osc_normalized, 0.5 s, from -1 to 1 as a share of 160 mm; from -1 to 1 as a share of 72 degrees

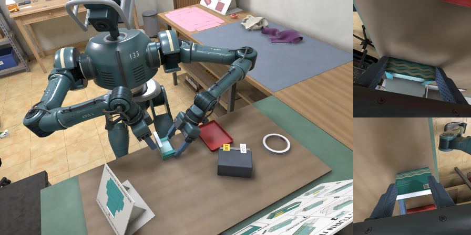R 425 61 95, -5 26 -97, -98 -19 0, 56. L 409 139 27, 14 -65 -74, 98 21 0, 85. Base. Camera 1005 97 693, -74 9 -66, 20 98 -9

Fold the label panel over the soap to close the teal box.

[-0.056, 0.248, -0.121, 0.000, 0.000, 0.000, -0.02, 0.000, 0.000, 0.000, 0.000, 0.000, 0.000, -0.36, 0.000, 0.000, 0.000]
